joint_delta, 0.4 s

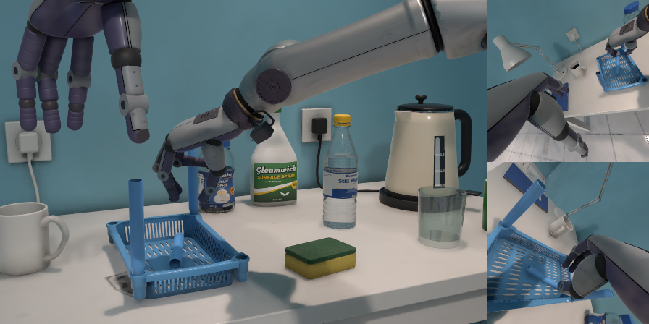R joints -24 75 44 -32 21 -10, 777 66 114, 34 -12 -93, 68 72 16, 28, tips 16 29 137, 24 74 138, 5 74 138, -11 31 88. L joints -3 15 110 -56 27 48, 553 309 261, 0 0 -100, -99 -12 0, 106, tips 17 12 136, 28 -115 137, 5 -116 138, -18 -116 134. Camera 105 503 310, 76 -62 -18, -63 -77 -1

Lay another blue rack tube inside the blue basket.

R536431543659462491499t500500500i500500500m500499500r500500500 L500500500499500501500
